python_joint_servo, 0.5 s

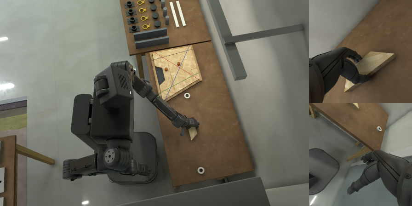R joints -60 4 -2 136 -1 -58 5, 130 -197 92, -32 0 -95, 95 0 -32, 81, tips 13 -10 103, 18 89 104, 3 90 105, -11 90 102, -24 88 86. L joints 13 13 -48 79 -16 -59 67, 468 78 16, 1 0 -100, -98 -19 -1, 43, tips 13 -10 105, 19 -66 105, 5 -66 105, -8 -34 49, -18 -34 44. Torso joints 928. Base. Camera 254 -398 1645, -2 38 -93, 100 -2 -3
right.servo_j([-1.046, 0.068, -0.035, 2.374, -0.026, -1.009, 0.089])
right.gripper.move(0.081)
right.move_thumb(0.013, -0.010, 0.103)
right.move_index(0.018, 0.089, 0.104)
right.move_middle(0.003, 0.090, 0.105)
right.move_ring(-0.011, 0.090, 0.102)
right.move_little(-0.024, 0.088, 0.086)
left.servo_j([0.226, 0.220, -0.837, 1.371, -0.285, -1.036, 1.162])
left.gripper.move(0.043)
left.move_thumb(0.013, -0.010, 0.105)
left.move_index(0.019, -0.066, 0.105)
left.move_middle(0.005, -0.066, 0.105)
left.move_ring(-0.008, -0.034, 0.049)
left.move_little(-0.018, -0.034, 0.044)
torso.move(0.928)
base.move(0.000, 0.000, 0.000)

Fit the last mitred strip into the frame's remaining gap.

left.servo_j([0.085, 0.517, -0.751, 1.847, -0.139, -1.198, 1.089])
left.gripper.move(0.029)
left.move_thumb(0.016, -0.047, 0.094)
left.move_index(0.018, -0.047, 0.101)
left.move_middle(0.004, -0.047, 0.099)
left.move_ring(-0.008, -0.035, 0.048)
